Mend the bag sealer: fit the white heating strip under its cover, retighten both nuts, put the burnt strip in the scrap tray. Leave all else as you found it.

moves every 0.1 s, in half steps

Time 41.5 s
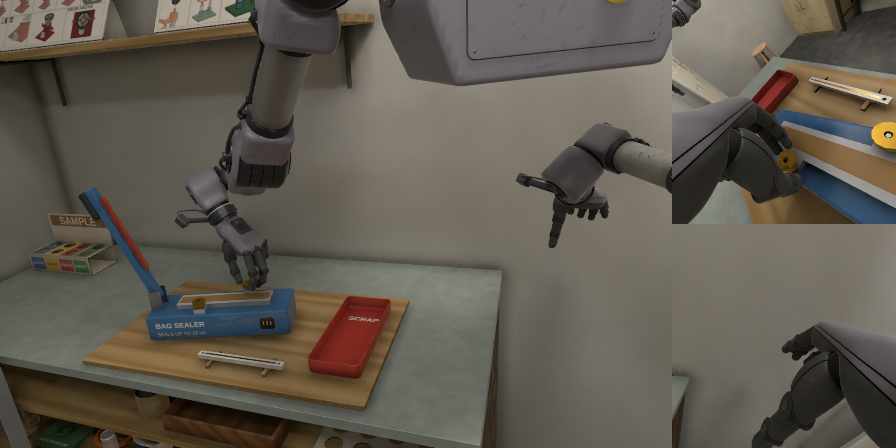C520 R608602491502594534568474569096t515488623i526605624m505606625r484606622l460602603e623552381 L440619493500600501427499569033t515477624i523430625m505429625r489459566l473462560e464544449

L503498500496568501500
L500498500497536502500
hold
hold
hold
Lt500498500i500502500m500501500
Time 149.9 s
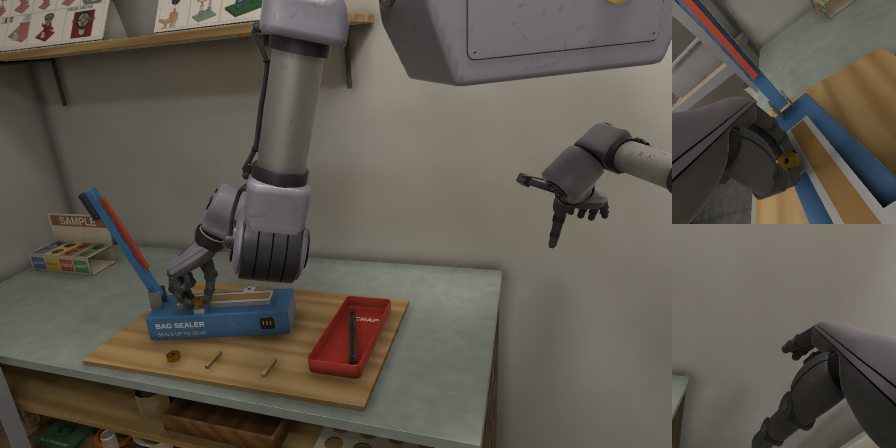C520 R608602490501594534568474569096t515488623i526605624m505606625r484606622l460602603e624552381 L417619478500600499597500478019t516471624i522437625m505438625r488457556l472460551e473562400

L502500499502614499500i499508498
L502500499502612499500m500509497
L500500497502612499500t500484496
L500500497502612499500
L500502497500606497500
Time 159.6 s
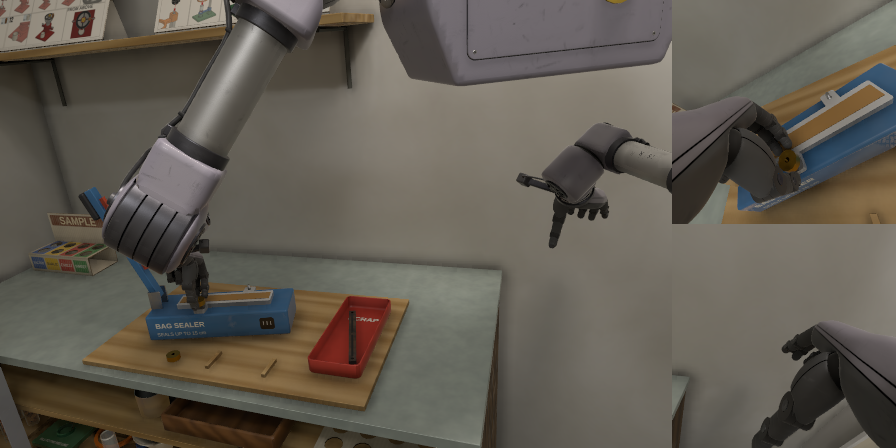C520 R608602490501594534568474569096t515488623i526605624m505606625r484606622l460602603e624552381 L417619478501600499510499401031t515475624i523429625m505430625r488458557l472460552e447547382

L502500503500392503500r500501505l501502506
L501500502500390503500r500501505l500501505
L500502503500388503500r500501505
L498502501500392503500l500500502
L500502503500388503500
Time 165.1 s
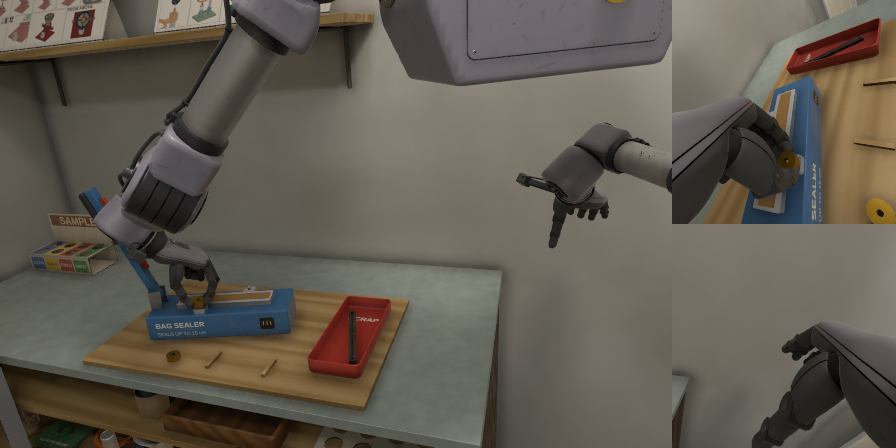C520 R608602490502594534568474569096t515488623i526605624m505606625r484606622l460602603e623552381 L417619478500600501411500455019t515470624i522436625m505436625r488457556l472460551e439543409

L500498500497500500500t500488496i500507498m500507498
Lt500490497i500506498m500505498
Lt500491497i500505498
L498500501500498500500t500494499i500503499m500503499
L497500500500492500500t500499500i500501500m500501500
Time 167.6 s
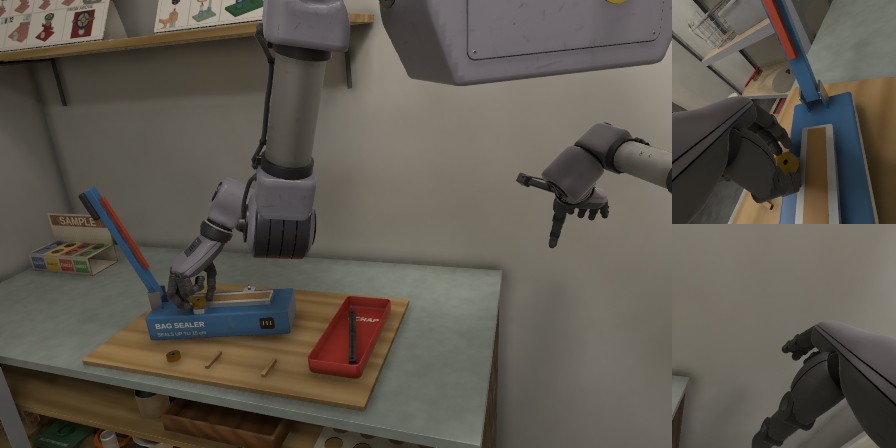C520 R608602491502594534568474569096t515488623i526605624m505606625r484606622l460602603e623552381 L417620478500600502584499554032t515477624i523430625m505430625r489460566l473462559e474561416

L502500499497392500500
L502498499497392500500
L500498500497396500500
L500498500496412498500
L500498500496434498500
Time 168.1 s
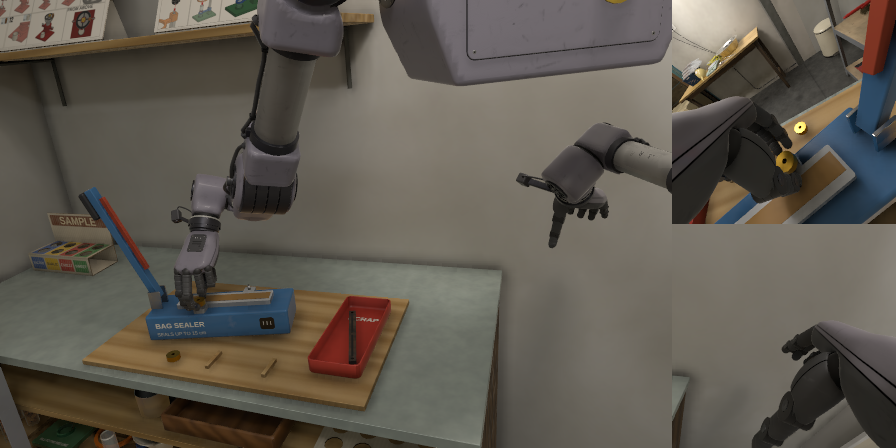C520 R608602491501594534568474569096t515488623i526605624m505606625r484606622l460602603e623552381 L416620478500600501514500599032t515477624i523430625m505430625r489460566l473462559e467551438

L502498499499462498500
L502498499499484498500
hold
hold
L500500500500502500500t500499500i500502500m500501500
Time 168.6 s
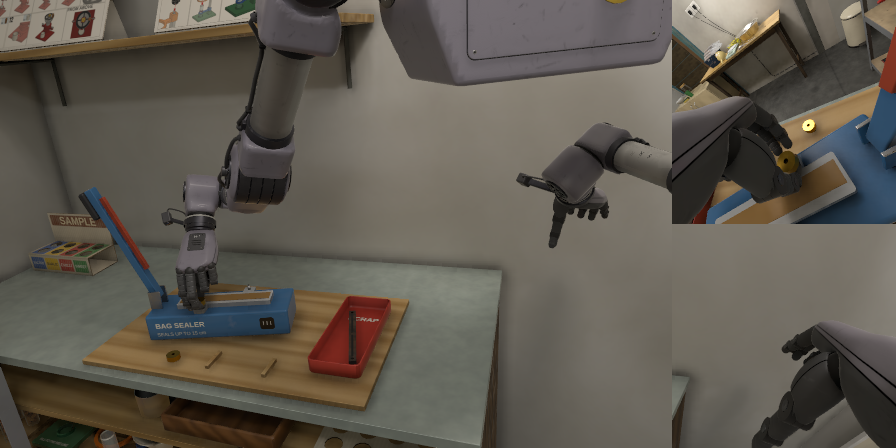C520 R608602491501594534568474569096t515488623i526605624m505606625r484606622l460602603e624552381 L417619478500600500502500600032t515477624i523430625m505430625r489460566l473462559e464548442

Lt500496500i500505500m500505500
L500502500500504500500i500505500
L500500500500506500500t500496500i499505500m500505500
L500500500500510500500t500496500i499505500m500505500
L501500502500514500500i499506500m500500499
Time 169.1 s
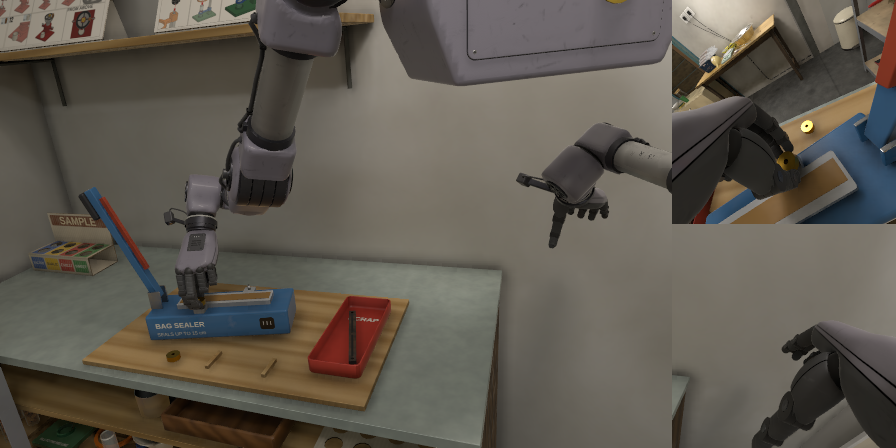C520 R608602490501594534568474569096t515488623i526605624m505606625r484606622l460602603e623552381 L417619478500600500508500600022t515472624i522436626m505435626r489460566l473462559e465549441

L501500502500524500500i500502499m500502499
L501500502500536500500t500491498i500505498m500505498r500500498l500500499
L503502500500554500500t501486496i499507497m500508497r500500497l500500497
L501500502500570500500t500489497i500506498m500506498r500500497
L503500500503590500500t500488497i499507498m500507498r500500497l500500498
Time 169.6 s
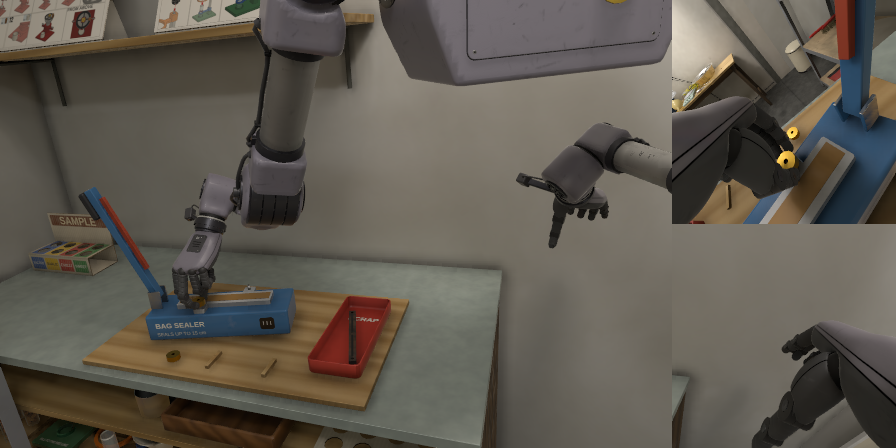C520 R608602491502594534568474569096t515488623i526605624m505606625r484606622l460602603e623552381 L417619478500600500550500587020t516471624i522436625m505436625r489460563l473462556e470555434

L503500500503602500500t500487496i499508498r500500497l500500498
L503500500500608500500t501485495i499509497m500508497r500500497l500500498
L502502499500610500500r500499497l500500498
L502502499501610502500r500499497l500499498
L502500499501610502500l500499498
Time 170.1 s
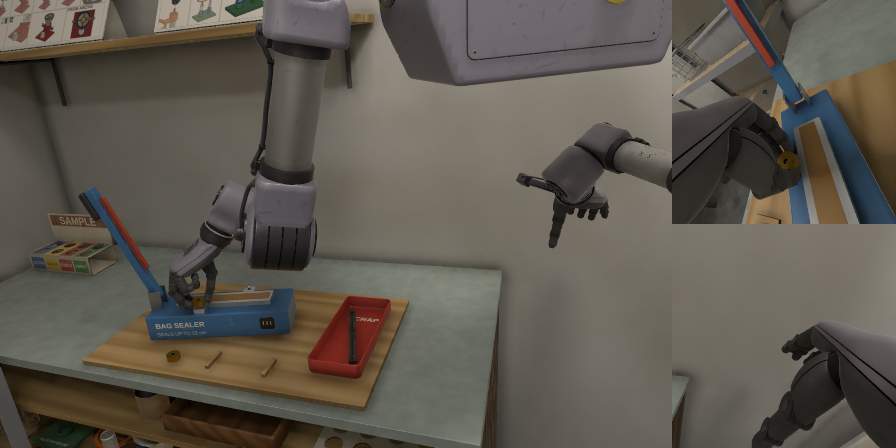C520 R608602490501594534568474569096t515488623i526605624m505606625r484606622l460602603e624552381 L417619479500600500600500509019t516471624i522437625m505436625r488459558l473462553e475562408

L500500497500610500500
L500500497502612499500r500499498l500499498
L500500497502610499500
L500500497502608499500
L499500496500610497500
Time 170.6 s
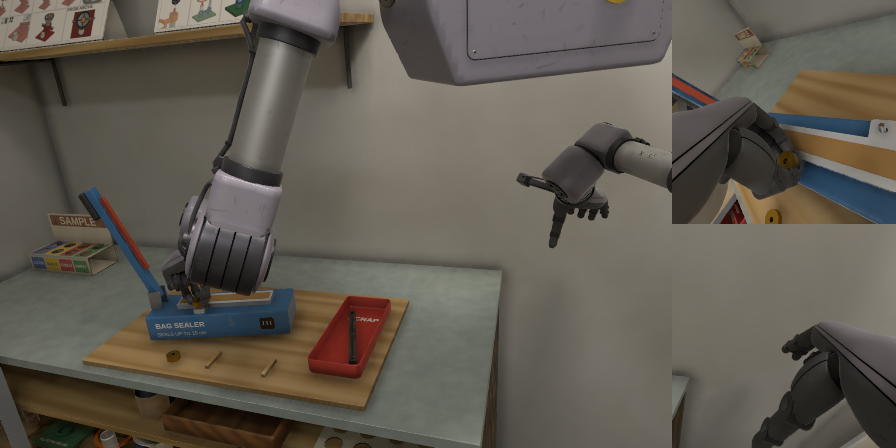C520 R608602491501594534568474569096t515488623i526605624m505606625r484606622l460602603e624552381 L418620478499600499564500423019t516470624i522437625m505436625r488458556l472461551e463557386

L498500497500610497500
L498500497500604497500
L498500497500600497500
L495502496500596497500
L495502496500596497500
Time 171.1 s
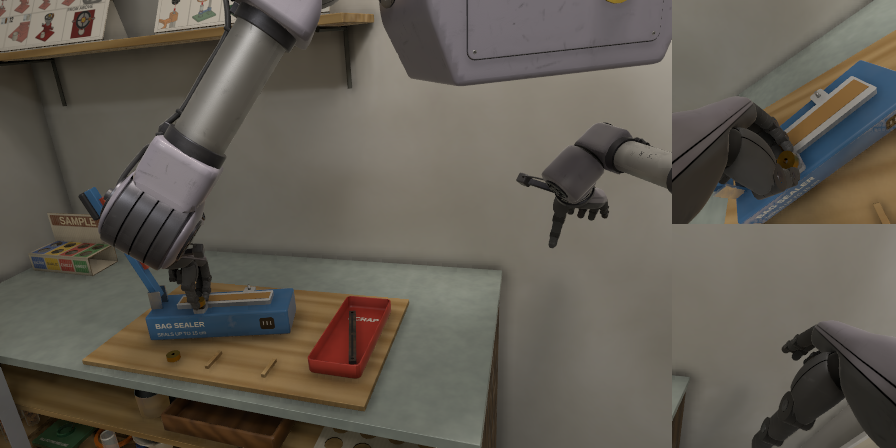C520 R608602491501594534568474569096t515488623i526605624m505606625r484606622l460602603e624552381 L418620478499600500479500402019t516470624i522437625m505436625r488458556l472461551e443545384

L496500498499598498500
L496500498499602498500
L497498500499600496500
L497498500499580496500
L497498500498554497500t499486496r500499500l500499500
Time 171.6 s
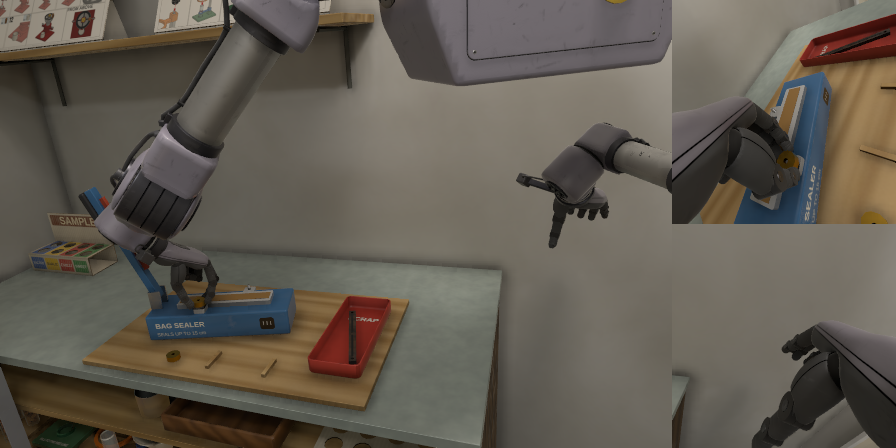C520 R608602490502594534568474569096t515488623i526605624m505606625r484606622l460602603e623552381 L417620478500600501416500446019t516470624i522437625m505436625r488458555l472461551e438543404

hold
hold
L498500501499500498500
hold
L498498501500500500500
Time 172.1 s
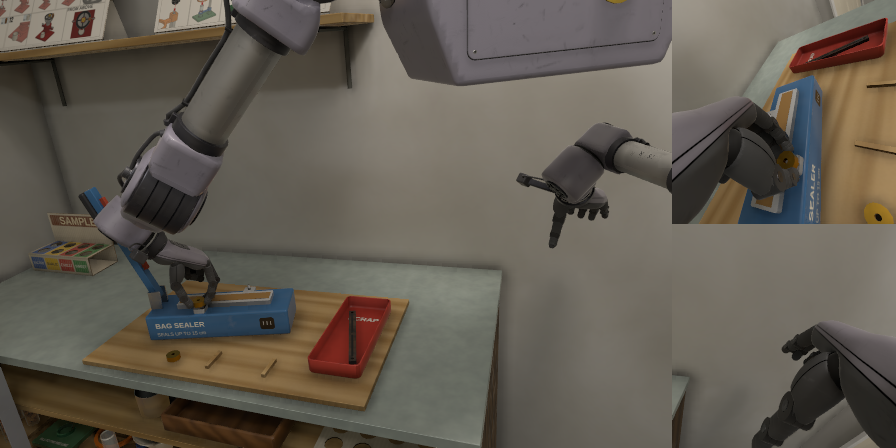C520 R608602490501594534568474569096t515488623i526605624m505606625r484606622l460602603e623552381 L417620478500600500412500452019t515470624i522437625m505436625r488457555l472460551e439543409

hold
hold
L498500501500494500500t500492498i500505499m500504499
L498500501500486500500t500499500i500501500m500501500
L498500501500468500500t500501500i500499500m500499500
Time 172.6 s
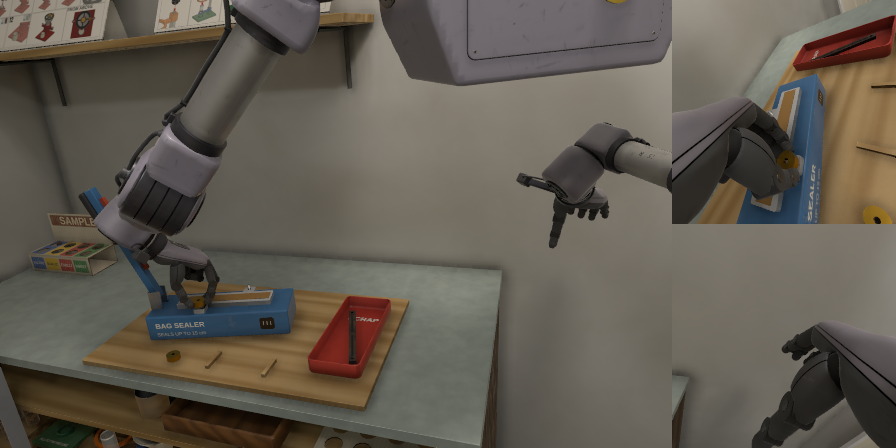C520 R608602490501594534568474569096t515488623i526605624m505606625r484606622l460602603e624552381 L417620478500600500416500446021t515471624i522436625m505435626r488457555l472460551e439543407

L498500501500446500500
L499502498498418501500t500501500i500499500m500499500
L499502498498398501500m500499500
L502500499500396500500t500504500i500497500m500496500
L502500499503398500500t500503500
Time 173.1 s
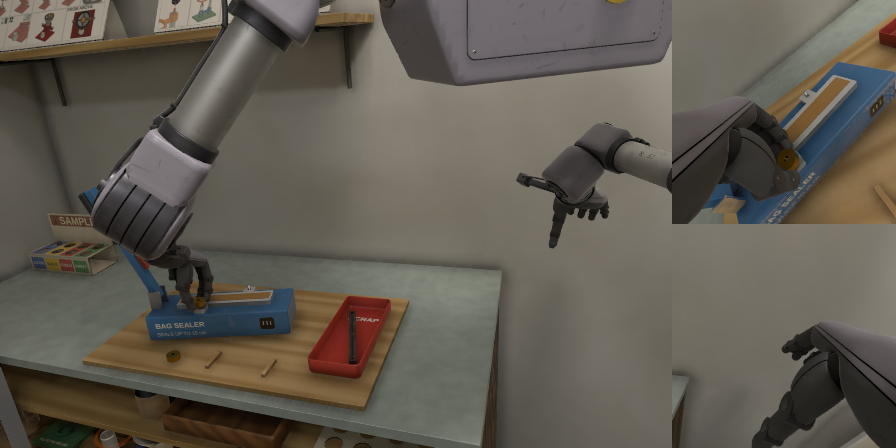C520 R608602490501594534568474569096t515488623i526605624m505606625r484606622l460602603e624552381 L417620478500600498477498403028t515474624i522432626m505432625r488457555l472460551e440543388

L501500502503402500500i500498499
L504500502503404500500r500501502l500501501
L504500502501402502500t500501500i500499500m500499500r500501505l500501504
L501500502500392503500r500501505l501502505
L500502503500386503500r500501505l500502506
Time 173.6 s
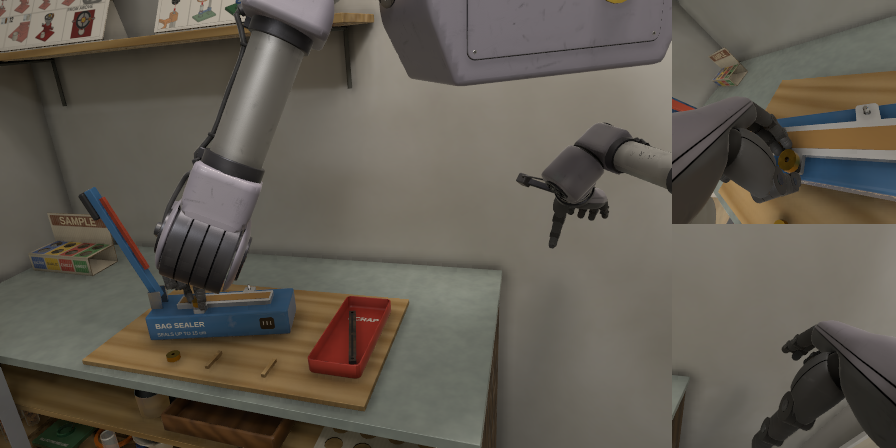C520 R608602490502594534568474569096t515488623i526605624m505606625r484606622l460602603e623552381 L417620478501600500561499421031t515476624i523430625m505430625r488458560l473462555e457553382

L500500503500384503500r500501505
L500500503500382503500r500501504l500500503
L500500503498382501500r500501503
L500502503498380501500l500500501
L500500500497380502500
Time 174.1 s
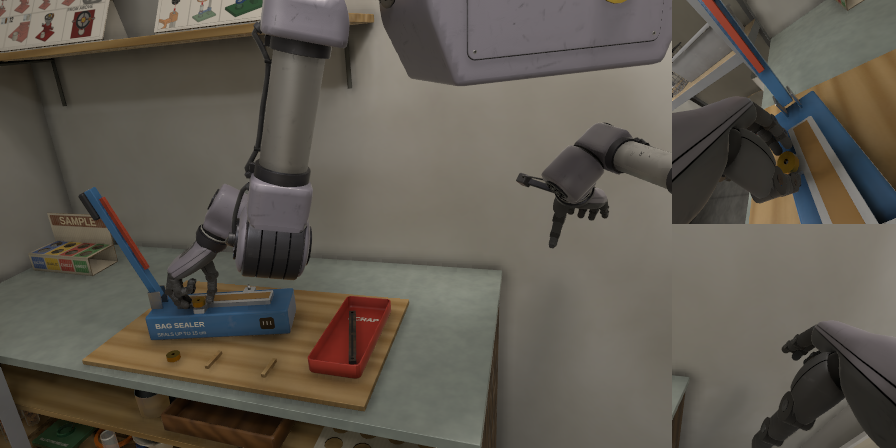C520 R608602490502594534568474569096t515488623i526605624m505606625r484606622l460602603e623552381 L417620478501600502599499510031t515476624i523430625m505430625r489460566l473462559e473562402

L500500500496382501500
L500500500497382500500
L500498500497382500500
L500498500497384500500
L500498500496388498500
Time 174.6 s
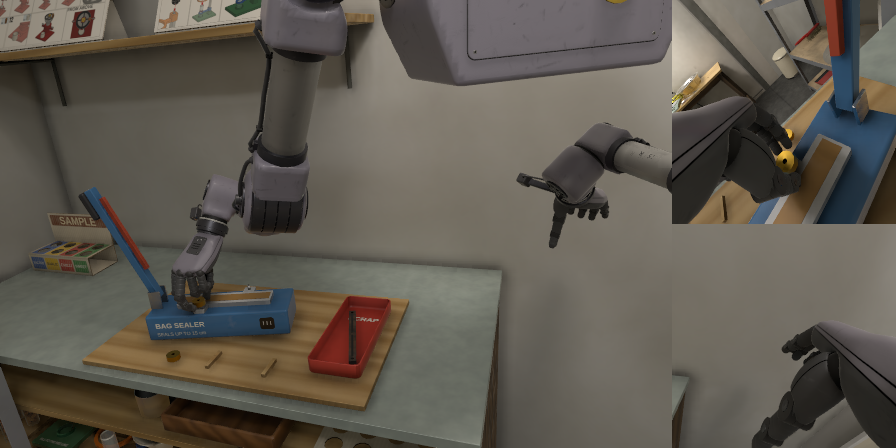C520 R608602491502594534568474569096t515488623i526605624m505606625r484606622l460602603e623552381 L417620479499600502544499590031t515476624i523430625m505430625r489460566l473462559e471556430

L500498500496410498500
L500496497496438498500
L503498498499468498500
hold
hold
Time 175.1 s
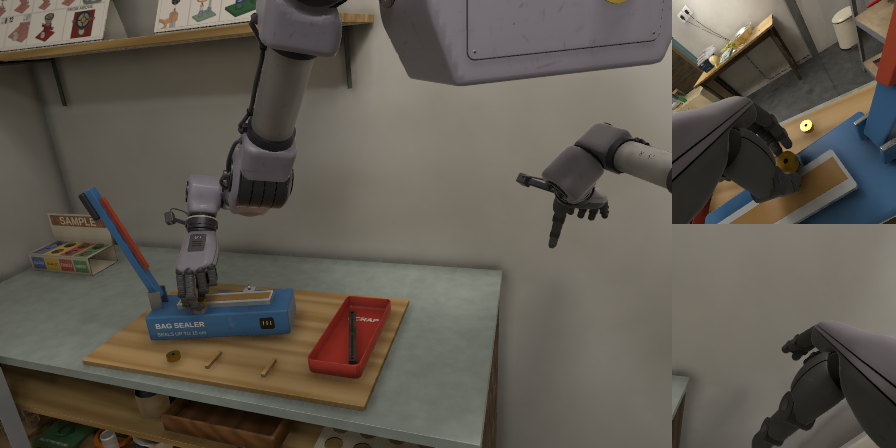C520 R608602490501594534568474569096t515488623i526605624m505606625r484606622l460602603e624552381 L417620478500600500507500600031t515476624i523430625m505430625r489460566l473462559e465550441

hold
Lt500498500i500502500m500503500
L500500500500502500500t500496500i500505500m500505500
L500500500500504500500m500505500
L500500500500506500500t500496500i500505500m500505500
L500500500500510500500t500497500i500505500m500505500
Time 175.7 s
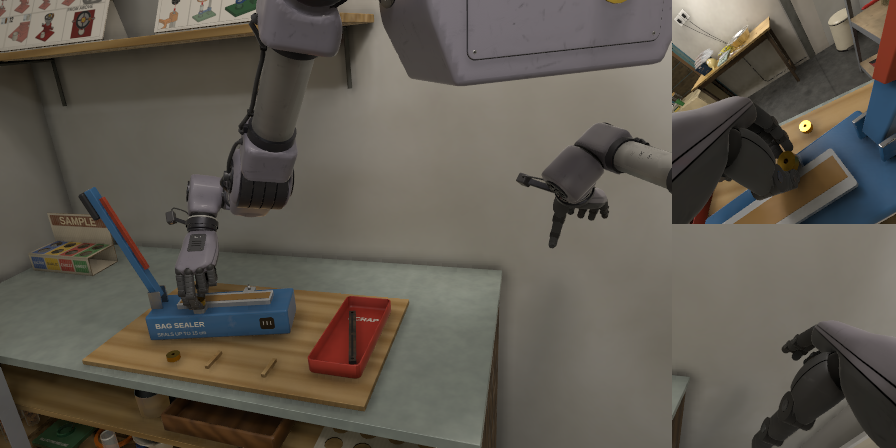C520 R608602490501594534568474569096t515488623i526605624m505606625r484606622l460602603e623552381 L417619478500600500510500599022t515472624i522435626m505435626r489460566l473462559e465550440

L500500500500514500500t500501500i500503500m500500499
L501500502500524500500t501495499i500503499m500503498
L501500502500536500500t501488497i500505498m500506497r500500497l500500498
L501500502500554500500
L501502502500570500500t500489497i500506498m500507498r500500497l500500497
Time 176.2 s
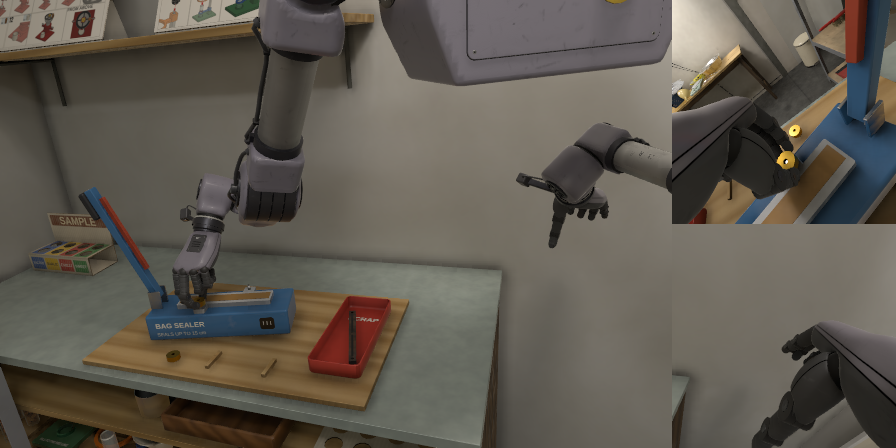C520 R608602491501594534568474569096t515488623i526605624m505606625r484606622l460602603e623552381 L417619478500600500542500591020t516471624i522436625m505436625r489460563l473462558e469554435

L503502500500588500500r500500497
L502500499500600500500t500488497l500500498
L502500499501606502500t500486496i499507498m500508497r500500497l500500498
L502500499501604502500t500484495i499508498m500509497r500499497l500500498
L502502499500606500500l500499498
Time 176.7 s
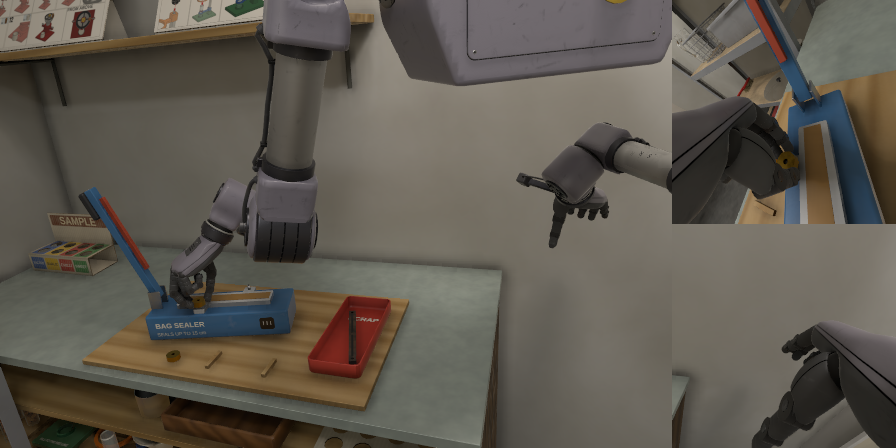C520 R608602491501594534568474569096t515488623i526605624m505606625r484606622l460602603e624552381 L417619479500600500596500526019t516470624i522437625m505436625r488459558l473462554e475562413

L500502497500610500500r500499498l500499498
L500500497502610499500r500499498l500499498
L499500496502606499500
L499502496502606499500
L499502496502606499500t499484496r500499499l500499499
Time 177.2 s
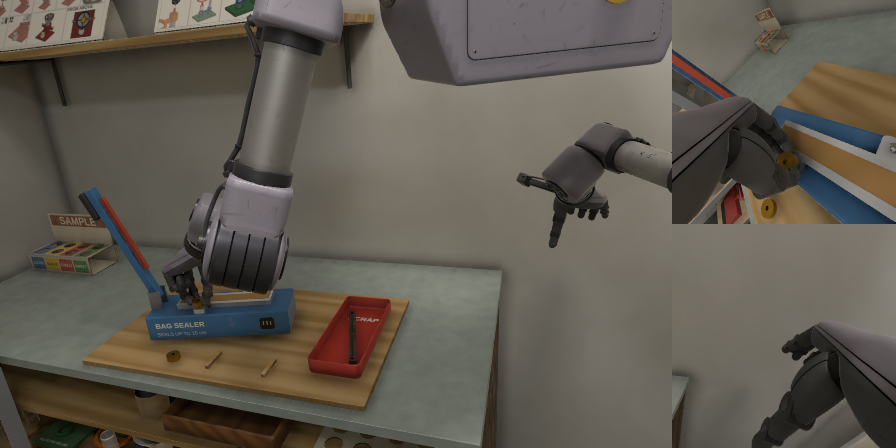C520 R608602491501594534568474569096t515488623i526605624m505606625r484606622l460602603e624552381 L418620479500600499577500437019t516471624i522437625m505436625r488458556l473461552e467559389

L496500495502608499500
L496502495502606499500
L496502495500604497500
L495502496500600497500
L495502496499598498500
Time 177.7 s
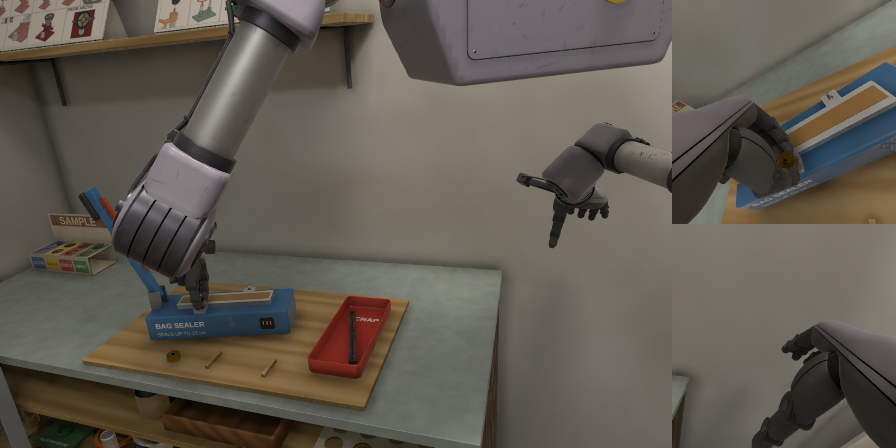C520 R608602491501594534568474569096t515488623i526605624m505606625r484606622l460602603e624552381 L418620478499600500498500400019t515471624i522437625m505436625r488457556l472460551e447547382

L493502497499598498500
L493502497499600498500
L494500499500602497500
L496500501500594497500
L496500501499574496500
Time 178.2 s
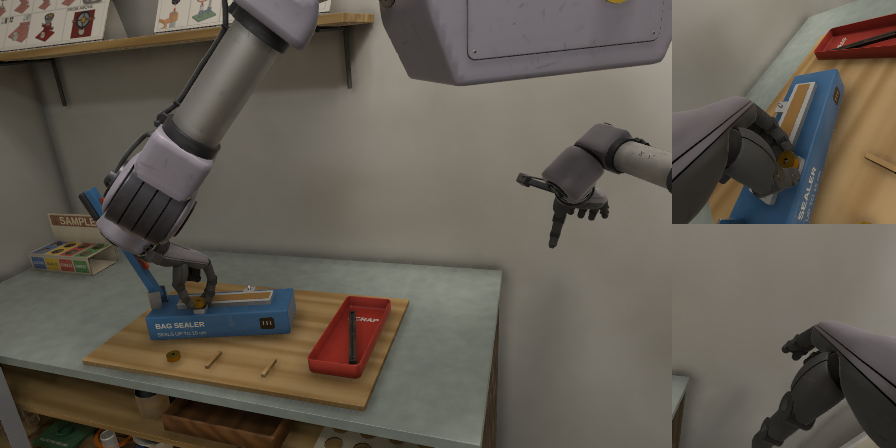C520 R608602490502594534568474569096t515488623i526605624m505606625r484606622l460602603e623552381 L417620478499600501424500435019t515471624i522437625m505436625r488457556l472460551e438543399

L497500502498548497500
hold
L498500501t498484495m500508497
hold
Lt499485495
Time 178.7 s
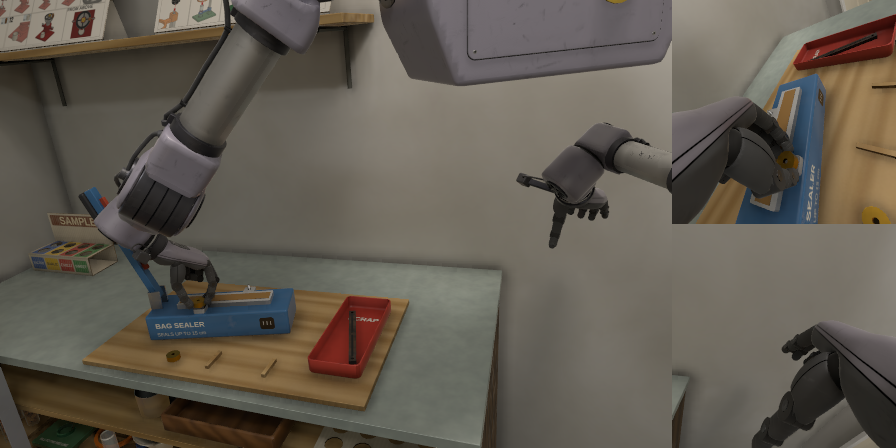C520 R608602490502594534568474569096t515488623i526605624m505606625r484606622l460602603e623552381 L417620477500600500415500447019t514470624i522437625m505436625r488457556l472460551e439543406

L497500502500496500500t500493498i500504499m500504499
L497500502500490500500t501500500i500499500m500501500
L497500502500474500500t501500500m500499500
L497500502499456498500t500501500
L497500500499432498500i500500499m500499500
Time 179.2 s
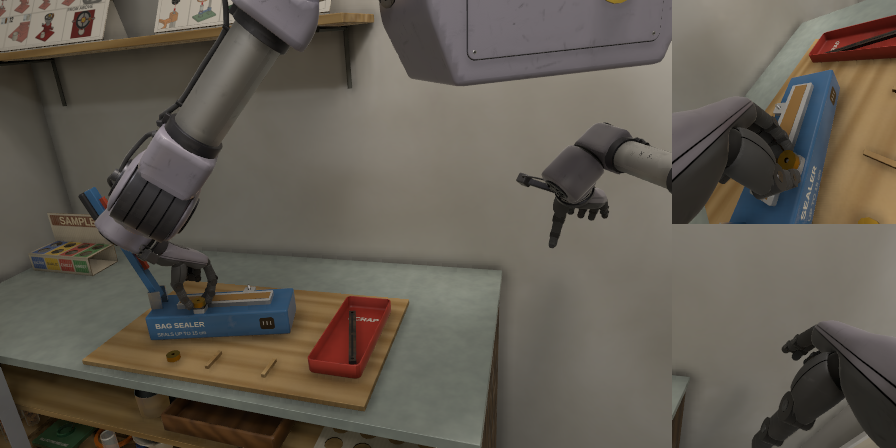C520 R608602491501594534568474569096t515488623i526605624m505606625r484606622l460602603e624552381 L417620478500600500429500430023t515472624i522434626m505434626r488457556l472460551e438543402

L499502498500408500500t500501500i500499500m500499500
L500502497500398500500t500505500i500495500m500495500r500501501l500500501
L502500499500396500500r500501505l500501504
L501498502503400500500t500503500i500497500r500503506l501502505
L502498503503400500500i500499500r500502507l500502505
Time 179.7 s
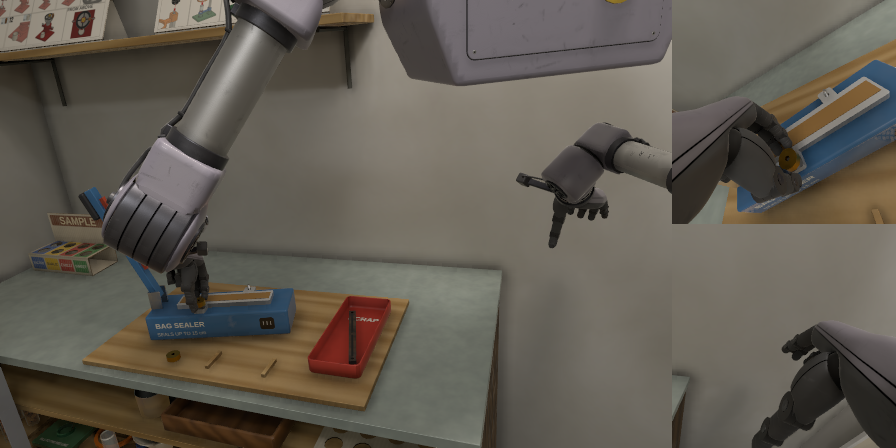C520 R608602491501594534568474569096t515488623i526605624m505606625r484606622l460602603e624552381 L417620478500600499508499400032t515477624i523429626m505430626r489459561l473462556e445546383

L502500503501398502500r500501505l500501504
L502502503501396502500i500501500r500500504l500500503
L502502503501388502500
L500502503498384501500
L497500502498384501500
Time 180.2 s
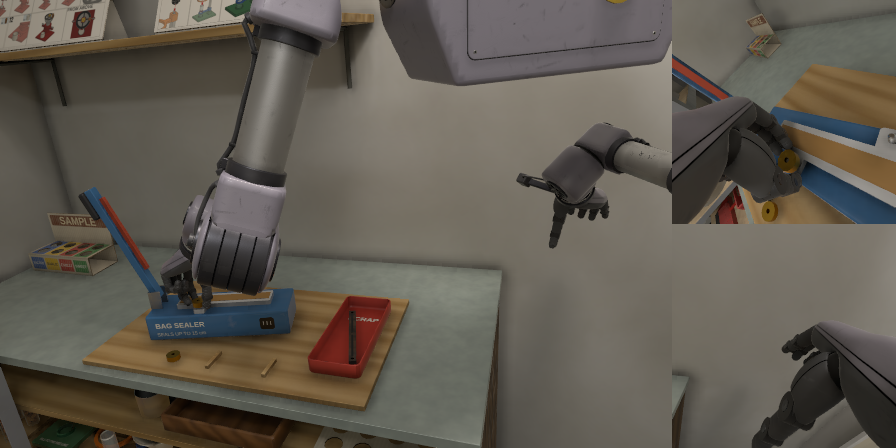C520 R608602490502594534568474569096t515488623i526605624m505606625r484606622l460602603e623552381 L417620478501600500585499448032t515477624i523430625m505429626r489460566l473462559e465558387

L498500504500384503500
L500500500498386501500
L501500502498384501500
L498500501497386500500
L498500501497384500500
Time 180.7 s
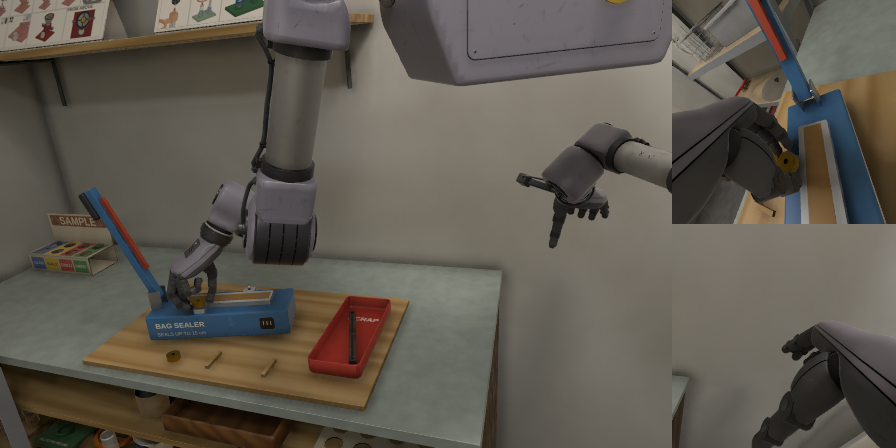C520 R608602491502594534568474569096t515488623i526605624m505606625r484606622l460602603e623552381 L417620478501600502590499543032t515477624i523430625m505429626r489460566l473462559e474562412

L498500501497386500500
L500498500496384501500
L500498500496388498500
L500496500497402500500
L499496498497428500500
